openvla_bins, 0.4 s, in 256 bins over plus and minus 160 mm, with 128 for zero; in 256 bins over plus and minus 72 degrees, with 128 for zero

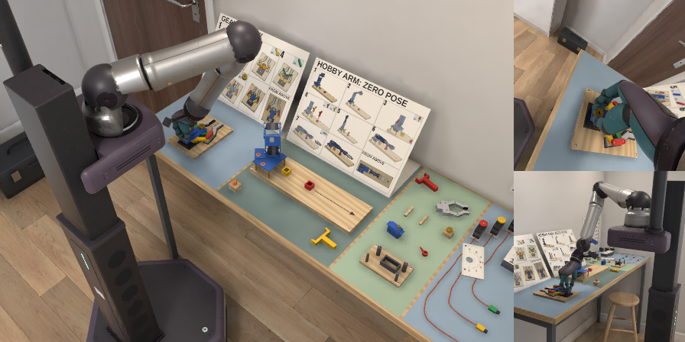R -249 -116 1798, 2 70 72, -59 -57 57, 11, tips 12 34 123, 24 55 124, 7 64 125, -10 41 57, -22 41 51. Base. Camera 1248, -3 -70 -72

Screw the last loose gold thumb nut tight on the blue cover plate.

128 128 128 128 128 128 34 121 104 138 129 136 131 129 143 134 129 128 128 128 128 128 128 128 128
